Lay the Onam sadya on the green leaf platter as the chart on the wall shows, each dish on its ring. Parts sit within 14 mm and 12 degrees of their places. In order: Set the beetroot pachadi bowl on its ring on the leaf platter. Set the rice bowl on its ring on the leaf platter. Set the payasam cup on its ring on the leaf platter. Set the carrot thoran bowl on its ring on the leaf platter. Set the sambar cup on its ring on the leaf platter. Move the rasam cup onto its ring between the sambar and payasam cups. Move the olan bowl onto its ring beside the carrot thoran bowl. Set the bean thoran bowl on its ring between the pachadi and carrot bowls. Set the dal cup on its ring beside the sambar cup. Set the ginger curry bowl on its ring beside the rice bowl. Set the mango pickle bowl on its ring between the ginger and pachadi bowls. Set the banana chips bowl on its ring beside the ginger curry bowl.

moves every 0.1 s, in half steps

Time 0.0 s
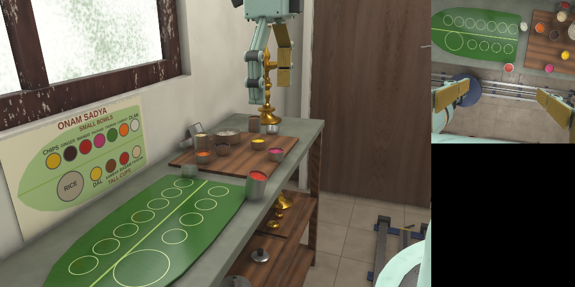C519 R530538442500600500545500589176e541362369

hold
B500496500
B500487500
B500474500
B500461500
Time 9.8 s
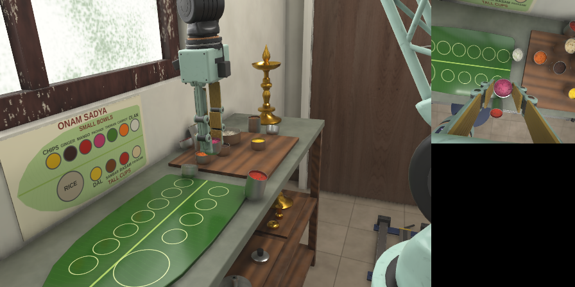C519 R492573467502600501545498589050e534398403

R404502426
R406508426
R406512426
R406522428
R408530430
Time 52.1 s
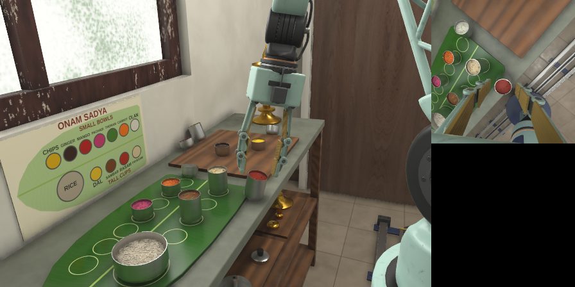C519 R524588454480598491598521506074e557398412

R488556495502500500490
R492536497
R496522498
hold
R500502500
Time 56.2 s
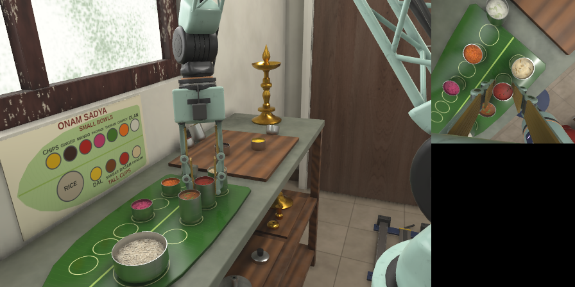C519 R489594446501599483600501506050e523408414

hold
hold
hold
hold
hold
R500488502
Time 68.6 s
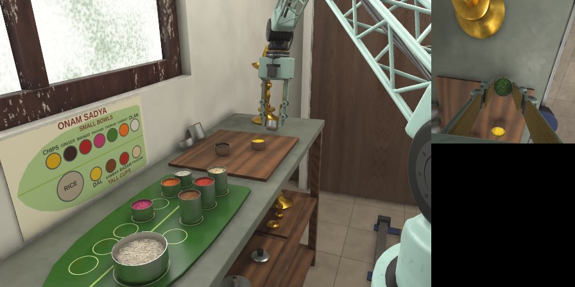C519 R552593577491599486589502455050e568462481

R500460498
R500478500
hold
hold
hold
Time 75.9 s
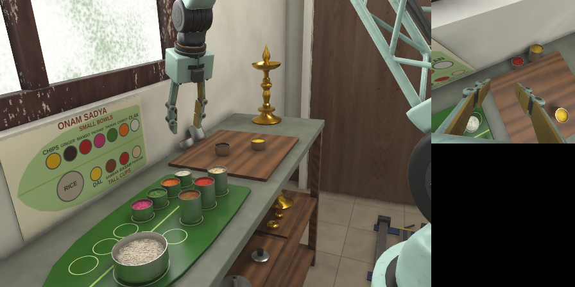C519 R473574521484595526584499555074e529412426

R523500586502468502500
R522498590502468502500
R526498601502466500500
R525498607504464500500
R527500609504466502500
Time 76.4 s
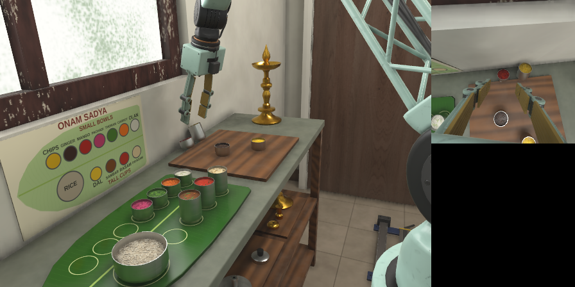C519 R479574546477595519563499578074e535423442

R525500605504470502500
R520504590504476502500
R512512571504482500500
R504516545504490500500
R498518524504496500500
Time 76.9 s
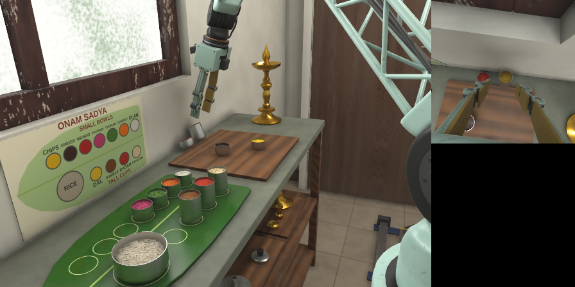C519 R484576567473595514546500589074e539436457

R499512508
R500504502504500502500
hold
hold
R494516501500500498500
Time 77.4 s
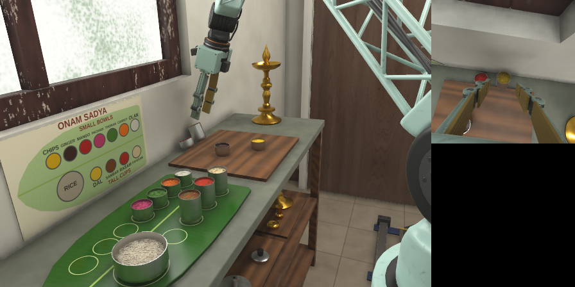C519 R484577568472595515545499589074e539437458

R490530505
R483554509
R481566510
R481568510500500500500
R483556511500500500490
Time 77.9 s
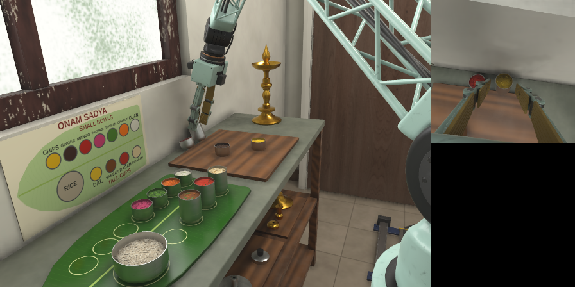C519 R480590570473595514545499589074e535446464

R489534507
R494524503
R498510500
hold
hold
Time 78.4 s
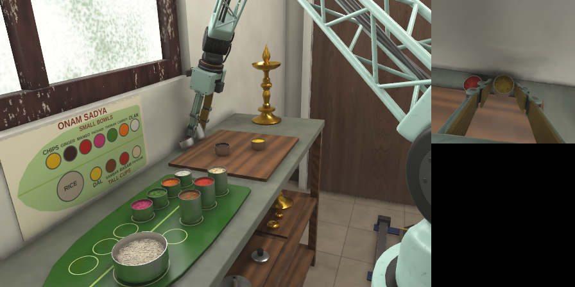C519 R478596571473595514545499589064e534449466

R500500500500500500479
hold
hold
hold
hold
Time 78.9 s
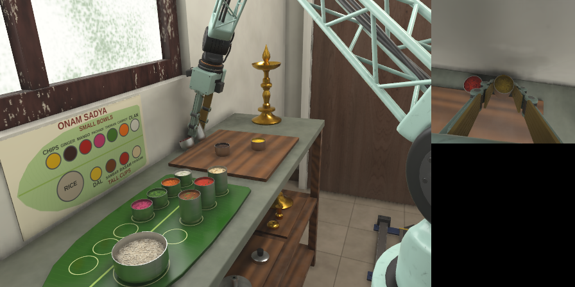C519 R478596571473595514545499589051e534449466

hold
R500498500
R502490498500500500490
R502476498
R506452497
R508436495
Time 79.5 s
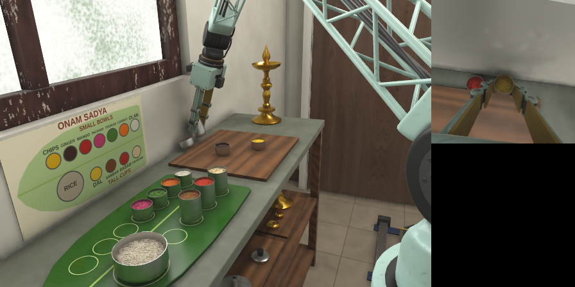C519 R479590570473595515545499589051e535447464

R508438495
R506456497
R502482500
hold
R500498502
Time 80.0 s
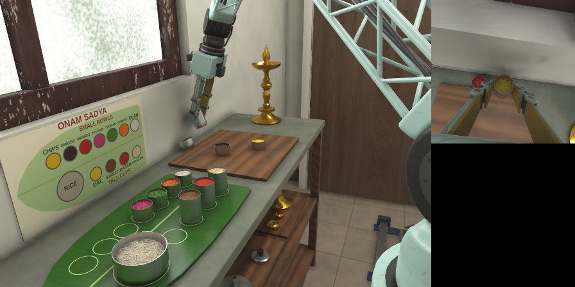C519 R480582570473595514545499589051e536442461

hold
R500494498
R501486492500498500500
R502474480500494502500
R502466450500488502500
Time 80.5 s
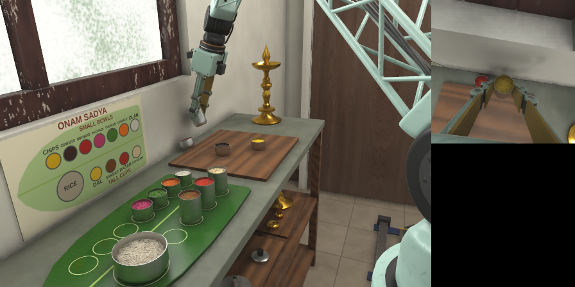C519 R480578567472595514543499590051e537439459

R501466420498482504500
R497470395497478506500
R496478385494474505500
R494486379494470505500
R492486379492466505500
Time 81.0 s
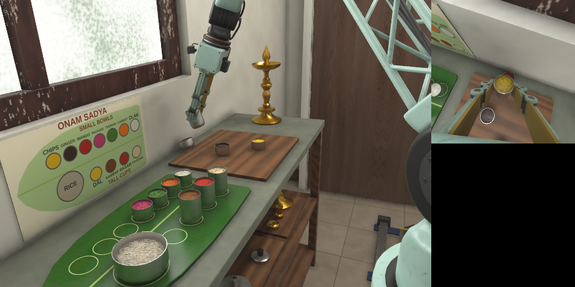C519 R480573540465593508523500597051e541424445

R492488379491464507500
R492488379491464507500
R492488379491462507500
R492488379491462507500
R492488379491460509500
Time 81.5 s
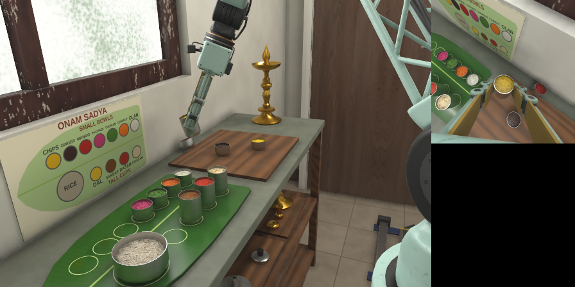C519 R478570509459591493491504600051e543414434

R492488379491460509500
R494488379491460509500
R494488379491458507500
R492488379491458507500
R492490379491458507500
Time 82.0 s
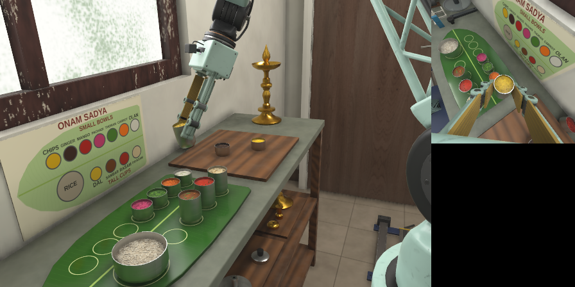C519 R476567478458587476458505591051e543407425

R492494381491460509500
R494496379491460509500
R494500379493462509500
R494502379493462507500
R492506379493464507500
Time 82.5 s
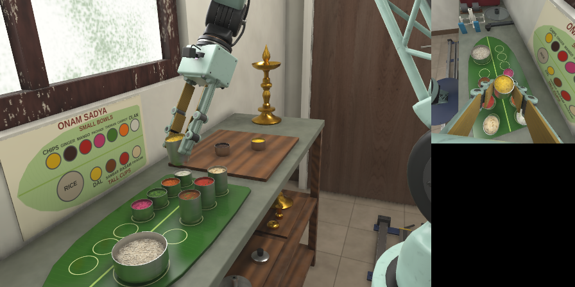C519 R475567447462584460431503572051e540403417

R492514381493466507500
R494524381493468507500
R496534387494470505500
R494552401494472505500
R497568417494474505500
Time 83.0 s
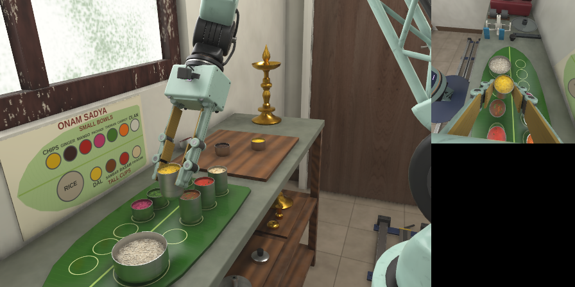C519 R473576419470580449414501552051e532404413

R498578448496480504500
R498580474498486502500
R499568492
R500554498
R502536500
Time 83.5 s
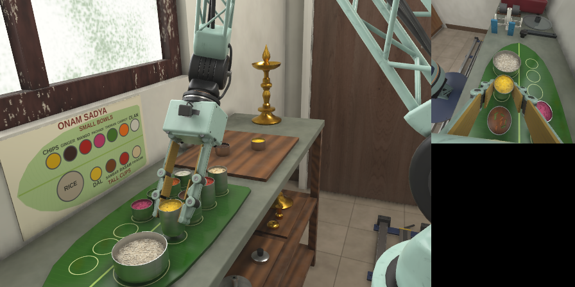C519 R473593414473579444410500544051e520416425

R500524500
R500510502
R500504500500500500514
R500502500
R500502500
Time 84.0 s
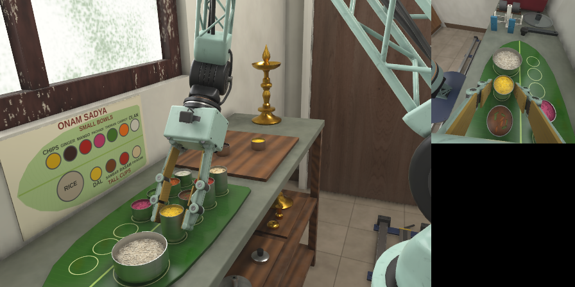C519 R473595414473579445410500544065e519418427

hold
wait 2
R502486502
R503470506
R507446517502504498500
R509430531504510494500
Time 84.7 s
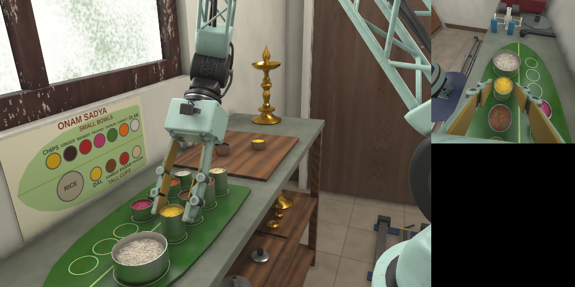C519 R474590415472579445411500545065e522414423

R518426554507516491500
R521438580507520489509
R526460601507522487500
R527474609509526485500
R527488611510528483500
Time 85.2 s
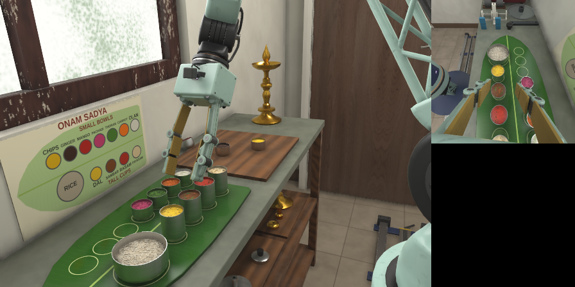C519 R479576436472585456421505561074e535405416

R528494615511530483500
R528502617514532481500
R528504615516532481500
R527510613516532479500
R527512613516532479500
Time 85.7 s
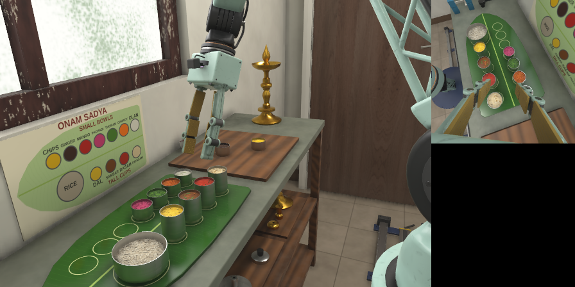C519 R486575464476593471441510580074e540406421

R526514615516534479500
R528514615516534479500
R526516615516532479500
R526516615516532479500
R528516615516530481500
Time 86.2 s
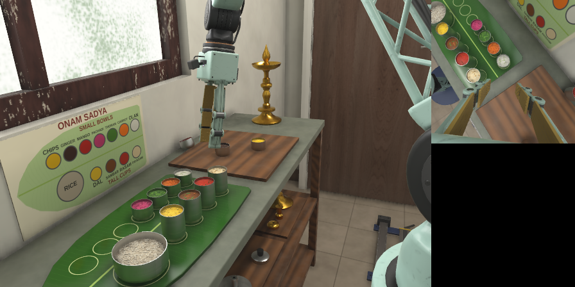C519 R493578493486598486468509594074e539411429

R529516613515528483500
R527518613515526483500
R525518607513524485500
R522520592513518487500
R518524572511514491500
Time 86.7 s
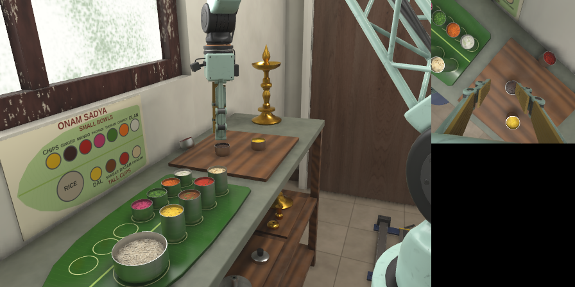C519 R500582520497600496490504599074e537421441

R508524545509508493500
R506522523506506495500
R501514508
hold
R500504500
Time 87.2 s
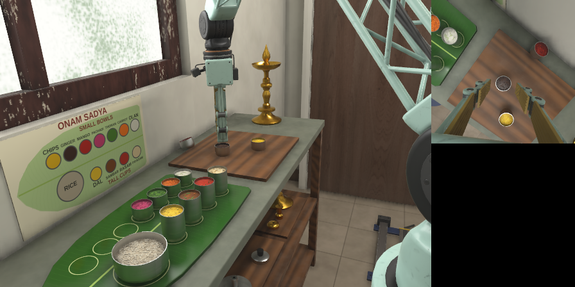C519 R501586527500600499495501600074e535424444

hold
hold
R500500500
R500504500
R500512500
R500526500
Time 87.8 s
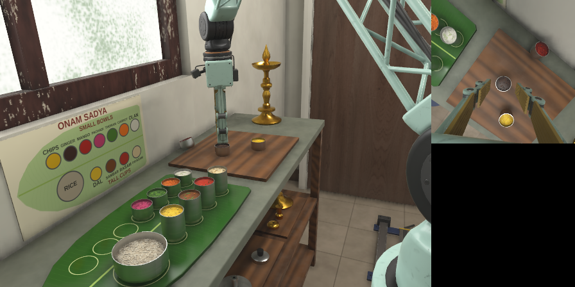C519 R501587526500600500495500600074e535425444

R500538500
R500544500
R500538500
R500528500502500500490
R500518500
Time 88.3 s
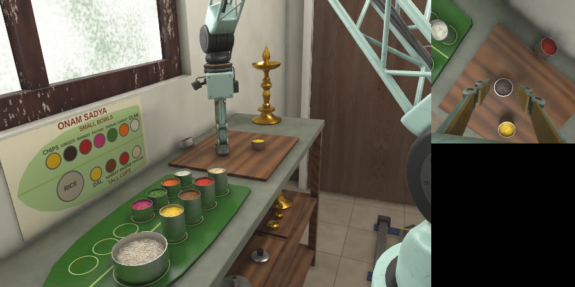C519 R501596526500600500495500600074e533429448

R500510500
hold
hold
R500500500500500500479
hold
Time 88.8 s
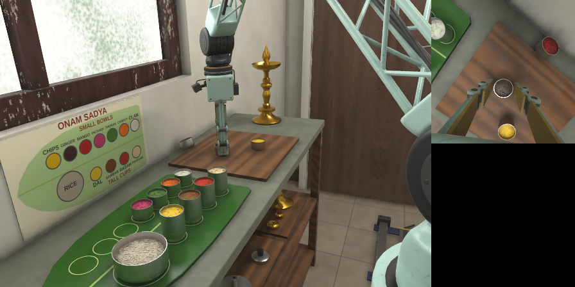C519 R501598527500600500495500600055e533430449

hold
hold
R500500500
R500494500
R500486500500500500490
R500470500
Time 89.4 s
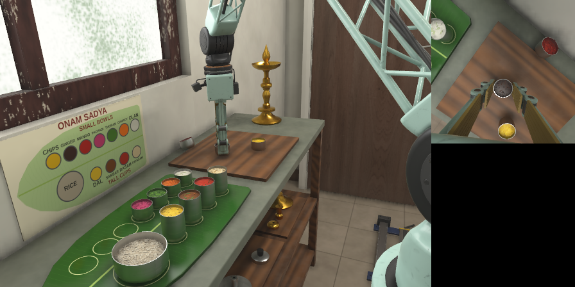C519 R501597527500600500495500600051e533429448

R500460500
R500462500
R500472500
R500486500
hold
